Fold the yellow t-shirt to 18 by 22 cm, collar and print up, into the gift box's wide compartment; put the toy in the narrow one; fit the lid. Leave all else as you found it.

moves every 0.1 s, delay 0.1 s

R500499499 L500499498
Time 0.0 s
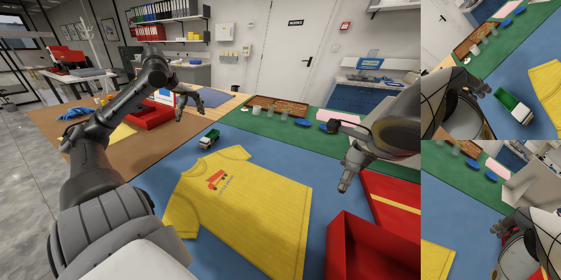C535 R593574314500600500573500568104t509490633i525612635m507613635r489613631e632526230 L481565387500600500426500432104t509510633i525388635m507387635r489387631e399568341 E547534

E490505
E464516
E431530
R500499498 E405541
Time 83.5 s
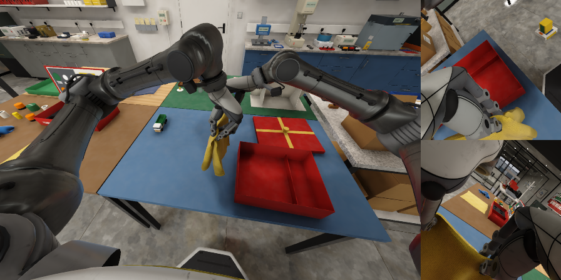C546 R517576359470595506406469517002t516535635i526552635m505555636r489553632e622554301 L511576327470595505407469518001t517461635i527446636m508443636r489448631e421550337 E509546

R526499493500500504500t504535485 L526499492502500504500t504466485
R526500493500500504500t504535486 L526499493501500504500t504466485
R526500494500500505500t504535486 L526500493501500504500t504466485
R526500494500500505500t504535486 L526501494501500503500t504466485
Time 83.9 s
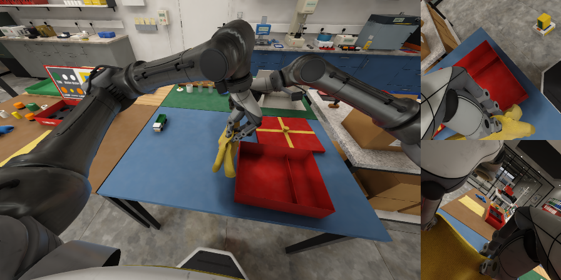C546 R527576357464593507408464517002t516535635i526552635m505555636r489553632e629556295 L521576325464593507409463517001t517461635i527446636m508443636r489448631e432546340 E509546

R526501494501500504500t504535486 L525501494501500503500t504466485
R524501494501499503500t504535486 L523500494501500503500t504466485
R521501494500499503500t504535486e510506486 L521500494501500503500t504466485
R519501495500500503500t504535485e509504487 L519500495501500503500t504466485
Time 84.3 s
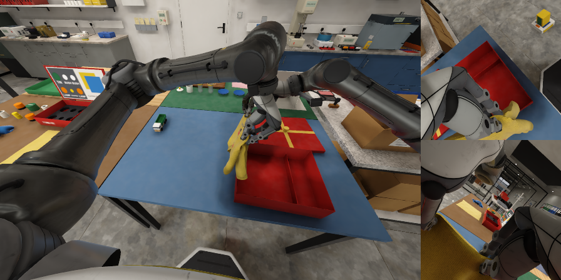C546 R538576355458591508411458516002t516535635i526552635m505555637r489553632e636561286 L531576322459591507411458517001t517461635i527446636m508443636r489448631e446544340 E509546

R517500496500500503500t504535485 L517500496501500503500t504466485
R515500496500500503500t504535486 L515500496501500502500t504466485
R513500497500500502500t504535486 L513500496501500501500t504466485
R511500497500500501500t504535486 L510501497501500501500t504466485
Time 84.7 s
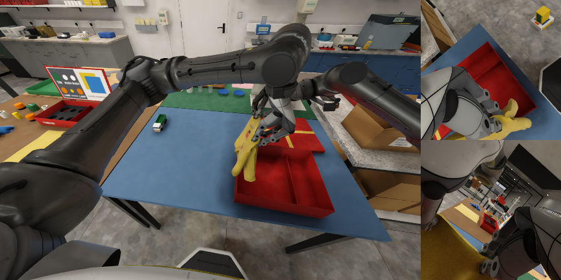C546 R545577354454588508413453516002t516536635i526552635m505556637r489553632e640563280 L539577321454589508413454516001t517461635i526446636m508443636r489448631e457541340 E509546

R508500497500500501500t504535486 L508500497501500501500t504466485
R505500498500500501500t504535485 L506499497t504466485
Rt504535485 Lt504466485
R499499499t504535485 L499499499500500500500t504466485
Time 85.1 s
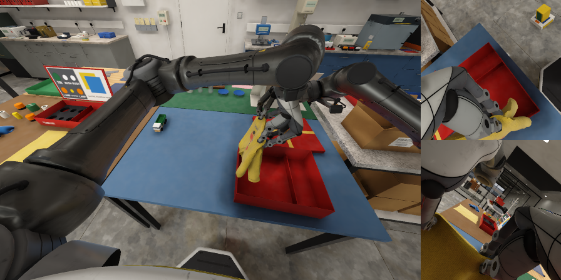C546 R549577353453588509414452516002t516536635i527552635m505556637r489553632e642564277 L543577320453588509414452516001t517461635i526446636m508443636r489448631e462540339 E509546

Rt504535486 Lt504466485
Rt504535486 Lt504466485
Rt504535486 Lt504466485
Rt504535485 Lt504466485
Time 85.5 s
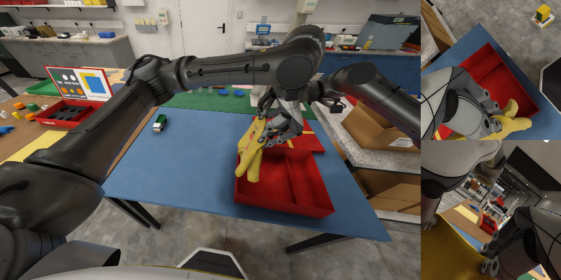C546 R549577353453588508414452516002t516536635i527552635m505556637r489553632e642564277 L543577320453588509414452516001t517461635i526446636m508443636r489448631e462540339 E509546

Rt504535485 Lt504466485
Rt504535485 Lt504466485
Rt504535486 Lt504466485
Rt504535486 Lt504466485
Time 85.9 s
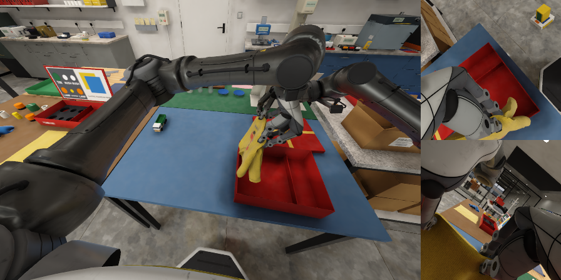C546 R549577353453588508414452516002t516536635i527552635m505556637r489553632e642564277 L543577320453588509414452516001t517461635i526446636m508443636r489448631e462540339 E509546

R498499499t504535486 L498499499t504466485
R496499500t504535485 L497499500t504466485
Rt504535485 Lt504466485
R498499499t504535485 Lt504466485
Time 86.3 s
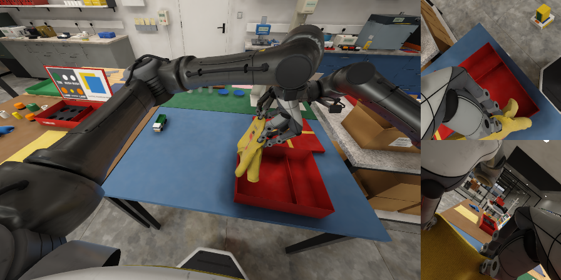C546 R549577354453588508414452516002t516536635i527552635m505556637r489553632e642564277 L543577321453588509414452516001t517461635i526446636m508443636r489448631e462540339 E509546

Rt504535485 Lt504466485
Rt504535486 Lt504466485
Rt504535486 Lt504466485
Rt504535486 Lt504466485
Rt504535485 Lt504466485
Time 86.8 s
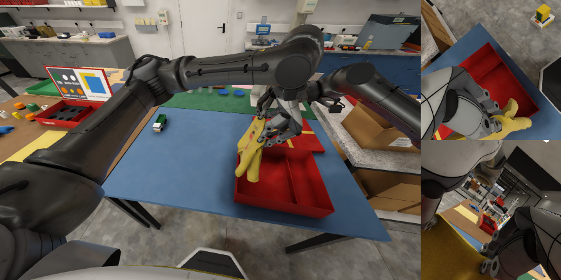C546 R549577354453588508414452516002t516536635i527552635m505556637r489553632e642564277 L543577321453588509414452516001t517461635i526446636m508443636r489448631e461540339 E509546

Rt504535485 Lt504466485
Rt504535485 Lt504466485
Rt504535485 Lt504466485
Rt504535486 Lt504466485
Rt504535486 Lt504466485
R497499499t504535485 L497499499t504466485
R494499500t504535485 L494499499t504466485
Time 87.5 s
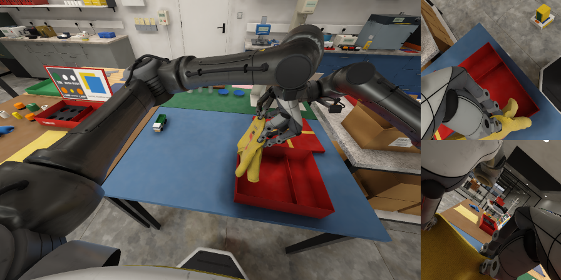C546 R549578354453588508414452516002t516536635i527552635m505556637r489553632e642564277 L543577321453588509414452516001t517461635i526446636m508443636r489448631e462540339 E509546

R491499500t504535485 L491499500t504466485
R489499500t504535485 L489500501500500501500t504466485
R487499501501500500500t504535486 L487500501t504466485
R486499501t504535486 L486499501t504466485
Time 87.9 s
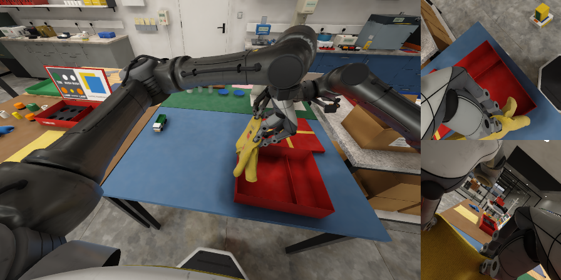C546 R544578354453588509414452516002t516536635i527552635m505556637r489553632e640564280 L538578321452587509414452516001t517461635i526446636m508443636r489448631e458541339 E509546

R484499501t504535485 L484499501t504466485
R483499502t504535485e493500510 L482499501t504466485
R482499502t504535485e492499511 L481500502t504466485
R480499502t504535485e491500512 L480501502t504466485
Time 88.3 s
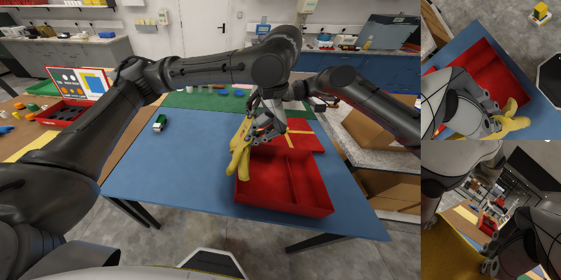C546 R539578355453588509414452516002t516536635i527552635m505556637r489553632e638564283 L532578322452588509414452516001t517461635i526446636m508443636r489448631e453541340 E509546

R479500502t504535486e490501513 L480500503t504466485
R479501503t504535486e489503513 L480500503t504466485
R479502503t504535485e489502513 L479502502t504466485
R478505502t504535485 L478506503t504466485
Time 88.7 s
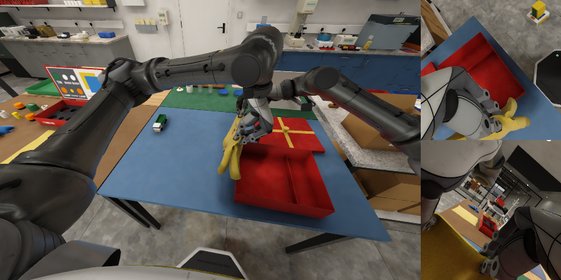C546 R530578357453588509414452516002t516536635i527552635m505556637r489553632e634564288 L524578324452588509414452516001t517461635i526446636m508443636r489448631e445542340 E509546

R478509502t504535485 L478510503t504466485
R479513502t504535485 L479513503t504466485
R484516502t504535486 L484515502t504466485
R491517501t504535486 L490517500t504466485
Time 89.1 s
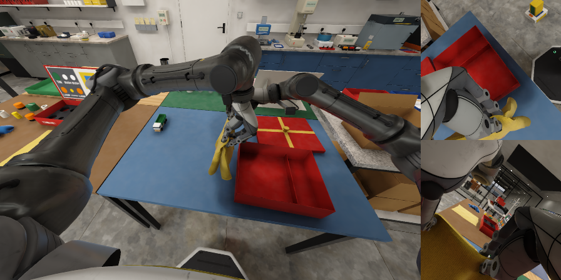C546 R521583358453588509414452516002t516536635i527552635m505556637r489553632e630566293 L515583325452588509414452516001t517461635i526446636m508443636r489448631e435546340 E509546

R497519499t504535485 L497519499t504466485
R502521498t504535485 L502521498t504466485
R505522497t504535485 L505523497t504466485
R506521497t504535485 L507522497t504466485
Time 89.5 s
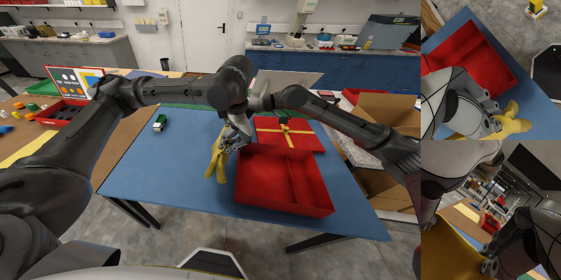C546 R521592358453588509414452516002t516536635i527552635m505556637r489553632e628571292 L514592325452587509414451516001t517461635i526446636m508443636r489448631e433552340 E509546

R508518497t504535486 L508518498501500500500t504466485
R510514497501500501500t504535486 L510514497501500501500t504466485
R514511496t504535485e506507490 L513511496t504466485
R518509496500500501500t504535485e507505489 L517509495501500501500t504466485
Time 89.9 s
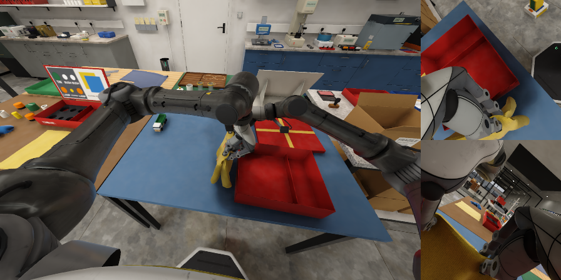C546 R525600358452587510414451515002t516536635i527552635m505556637r489553632e630576289 L519600325451587509415450516001t517461635i526446636m508443636r489448631e437557340 E509546

R521507495500500502500t504535485e508507487 L520507494501500501500t504466485
R522507494500500502500t504535485 L523506494500500501500t504466485
R522506495500500502500t504535486 L523507494500500502500t504466485
R521507495t504535486 L522507495t504466485
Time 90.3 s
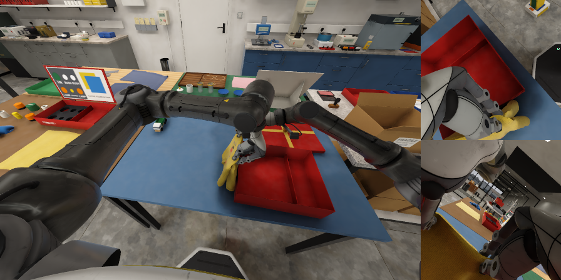C546 R535604356449585510416448516002t516536635i527552635m505556637r489553632e635580280 L529604323448585509416447516001t517461635i526446636m508443636r489448631e450559340 E509546

R521508495500500501500t504535486 L521507495501501501500t504466485
R520507495500500502500t504535485 L519507495501501501500t504466485
R519507495500499502500t504535485 L519507495501500501500t504466485
R519507495t504535485 L520507495501500501500t504466485
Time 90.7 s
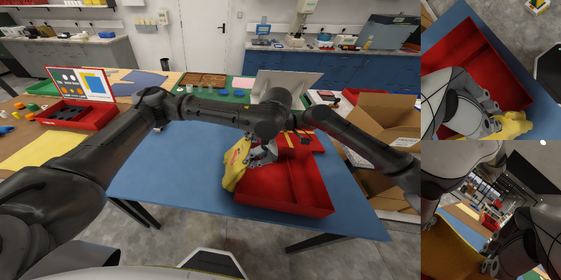C546 R545608354447584510417446515002t516536635i527552635m505556637r489553632e638583274 L539608321446584510418445516001t517461635i526446636m508443636r489448631e460560339 E509546

R520508495500500501500t504535485e505504489 L520508495501500501500t504466485
R519508495501500502500t504535486e504505489 L519508495501500501500t504466485
R518508495t504535486 L517508495501500501500t504466485
R517509496500500501500t504535486 L516509495t504466485
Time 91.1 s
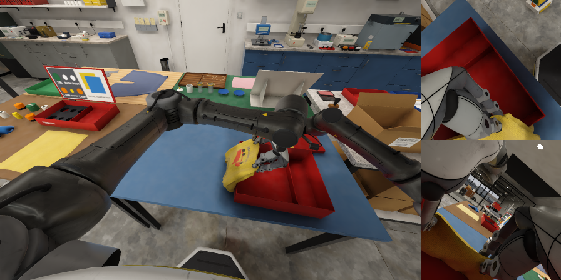C546 R553611352445583511419444515002t516536635i527552635m505556637r489553632e640585269 L547611320444582511419443515001t517461635i526446636m508443636r489448631e468561337 E509546

R514509496t504535485 L515509496500500500500t504466485
R513510497t504535485 L513509497t504466485
R512509497t504535485 L511509496t504466485
R509508497t504535485 L509509496t504466485
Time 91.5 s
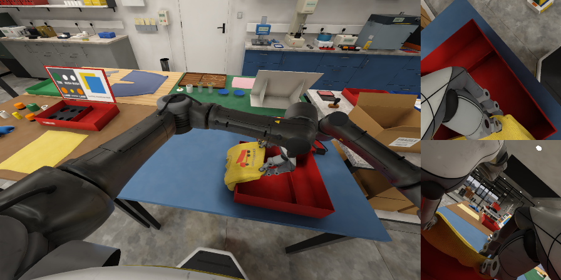C546 R560616351444582511419443515002t516536635i527552635m505556637r489553632e641587265 L553616318443582510420442515001t517461635i526446636m508443636r489448631e475563335 E509546

R508507497t504535485 L508508497t504466485
R507507497t504535486 L507506498t504466485
R505506498t504535486 L505505498t504466485
R504504499t504535485 L504505498t504466485
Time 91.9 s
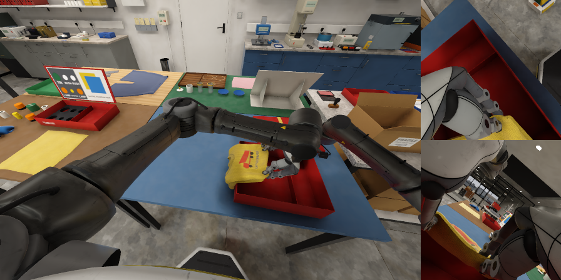C546 R564620350444582511419443515002t516536635i527552635m505556637r489553632e641589263 L558620317444582510419443515001t517461635i526446636m508443636r489448631e480565333 E509546

R503502499t504535485 L502503499t504466485
Rt504535485 Lt504466485
Rt504535485 L499499498t504466485
Rt504535485 Lt504466485
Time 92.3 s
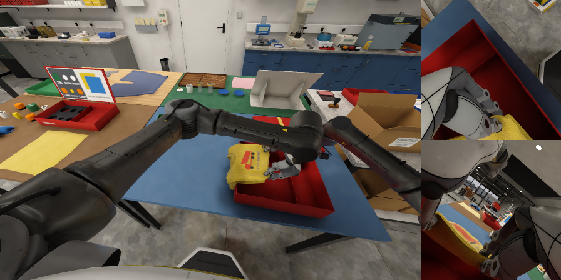C546 R565621350444582511419443515002t516536635i527553635m505556637r489553632e641589262 L558621317444582510419443515001t517461635i526446636m508443636r489448631e480565332 E509546

Rt504535486 Lt504466485
Rt504535486 Lt504466485
Rt504535485 Lt504466485
Rt504535485 Lt504466485
Rt504535485 Lt504466485
Rt504535485 Lt504466485
Rt504535485 Lt504466485
R500500499t504535486 L500500499t504466485
R502502498t504535486 L502502499500500499500t504466485
R504504498500500499500t504535485 L504504498t504466485
R505506498t504535485 L506505498500500498500t504466485
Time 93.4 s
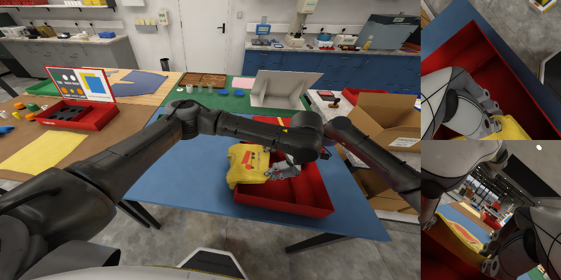C546 R565621350444582511419443515002t516536635i527553635m505556637r489553632e642590262 L559621317444582510419443515001t517461635i526446636m508443636r489448631e481566332 E509546

R507507497499500498500t504535485e501498500 L507507498500500498500t504466485
R508508497499500498500t504535485e501498500 L508508498500500498500t504466485
R509508497499500498500t504535485 L509509498500500498500t504466485
R509509497499500498500t504535485 L509509497500500497500t504466485
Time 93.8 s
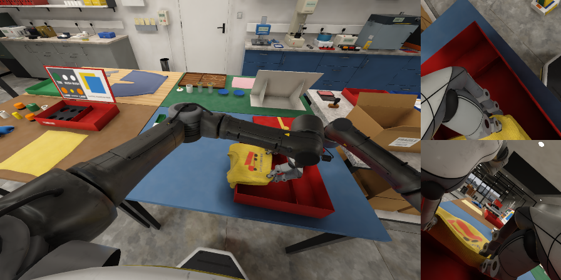C546 R569625350446584510418445515002t516536635i527552635m505556637r489553632e642589261 L563625317446584510418445515001t517461635i526446636m508443636r489448631e483568331 E509546

R510509497500500497500t504535485 L509508497500500497500t504466485
R509508497500500497500t504535485 L509508497499500497500t504466485
R509508497499500496500t504535485 L510508497499500496500t504466485
R509508497499500496500t504535485 L510508497500500495500t504466485
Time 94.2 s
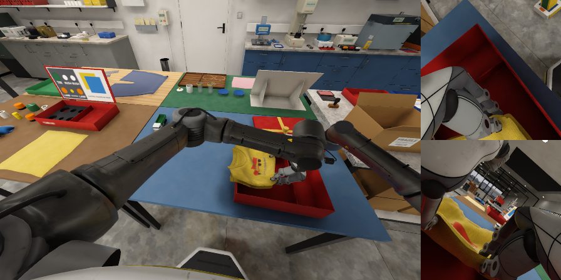C546 R574629349449586509416448516002t516536635i527552635m505556637r489553632e643589260 L568629316449586509416448516001t517461635i526446636m508443636r489448631e485571329 E509546

R509507498499500496500t504535485 L509509497500500495500t504466485
R510508497499500495500t504535486 L509509497499500495500t504466485
R510508497500500495500t504535486 L509508497499500495500t504466485
R509507497500500495500t504535485 L508507497500500495500t504466485
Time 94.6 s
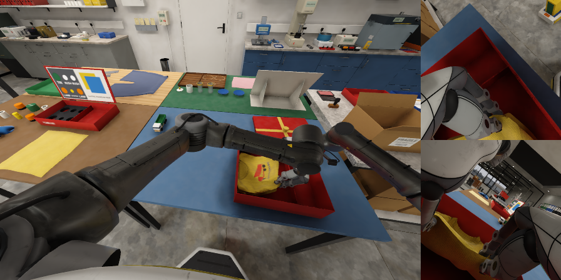C546 R579634348456589508412455517002t516536635i527553635m505556637r489553632e644588259 L573634315456589508412455516001t517461635i527446636m508443636r489448631e487576327 E509546

R509506497499500495500t504535485 L508507497500500495500t504466485
R508506498499500495500t504535485 L508507497499500495500t504466485
R507506498499500495500t504535485 L507506498499500495500t504466485
R506505498499500496500t504535485 L506504498499500495500t504466485
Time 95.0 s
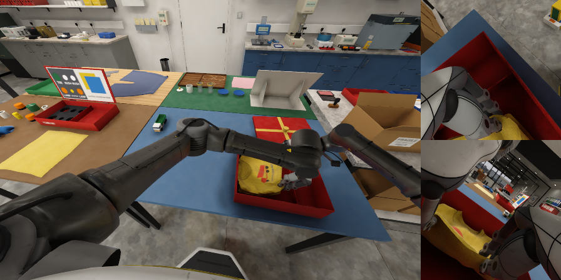C546 R584638347462592507409461517002t516536635i527552635m505556637r489553632e644587259 L578637314462592507409462517001t517461635i527446636m508442636r489448631e487579326 E509546

R504502498500500497500t504535485 L504503498t504466485
R502501498500500497500t504535485e501495503 L502502498500500498500t504466485
R501501498t504535485 L501501499500500498500t504466485
Rt504535485 Lt504466485
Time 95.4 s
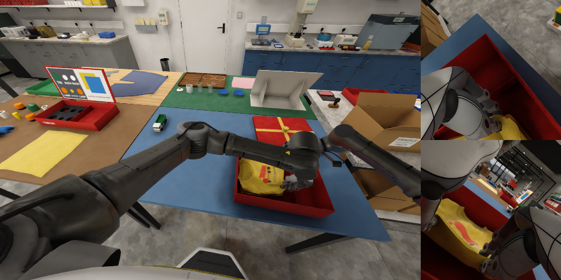C546 R586639347466594506408465517002t516536635i527552635m505556637r489553632e645585259 L580639314466594506408465517001t517461635i527446636m508442636r489448631e487581325 E509546

Rt504535485 Lt504466485
Rt504535485 Lt504466485
Rt504535485 Lt504466485
Rt504535485 Lt504466485
Rt504535485 Lt504466485
Rt504535485 Lt504466485
Rt504535485 Lt504466485
R500500499t504535485 L499500498t504466485
R501501499500500499500t504535485 L500502498500500499500t504466485e502495501
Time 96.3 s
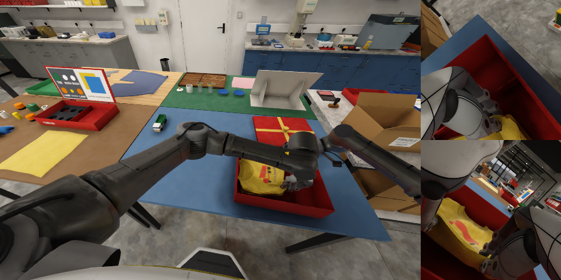C546 R586639346466594506408466517002t516536635i527552635m505556637r489553632e645585259 L580639314467594506408466517001t517461635i527446636m508442636r489448631e486581325 E509546

R502503499t504535485 L502503498t504466485e504492501
R502504499500500498500t504535485 L502504499500500499500t504466485e503492501
R502504498t504535485 L501504498500500498500t504466485
R502502498500500499500t504535485 L501503499t504466485
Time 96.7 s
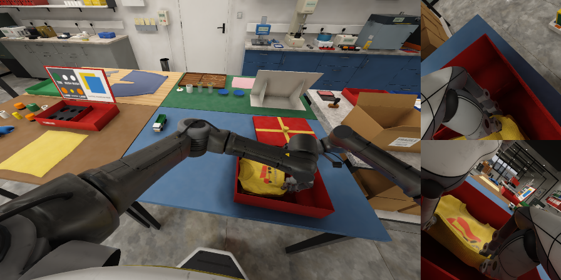C546 R587641346468595506407468517002t516536635i527552635m505556637r489552632e645585259 L581641313468595506407467517001t517461635i527446636m508442636r489448631e487578326 E509546

Rt504535485 L500502499t504466485
R499500499500500499500t504535485 Lt504466485
Rt504535485 Lt504466485
Rt504535485 Lt504466485
